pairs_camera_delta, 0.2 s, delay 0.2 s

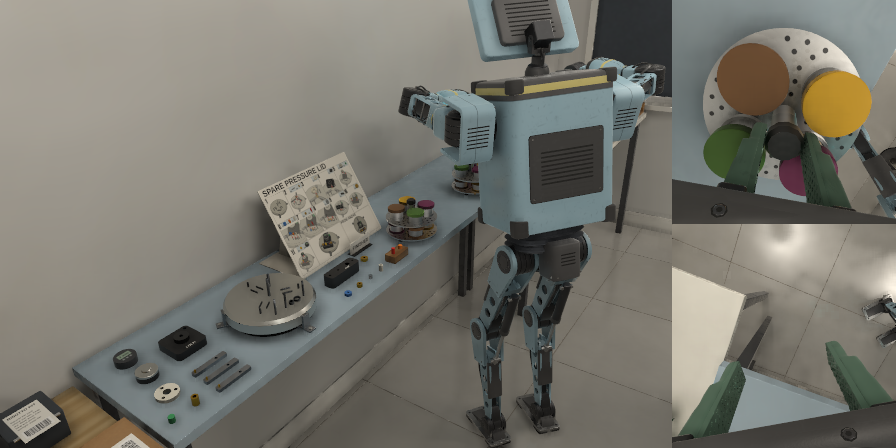R 983 -416 2332, 17 90 41, -8 43 -90, 72. L 549 -255 2243, 7 90 43, 85 17 -50, 31. Base. Camera 895, -7 -90 -43

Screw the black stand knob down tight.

R: position x=+0 y=+0 z=-1 | L: position x=+0 y=+0 z=+0 rotation rx=+0.5 ry=+7.8 rz=+3.9 grip=-8 | base forward=+0 left=+0 turn_left=+0.0
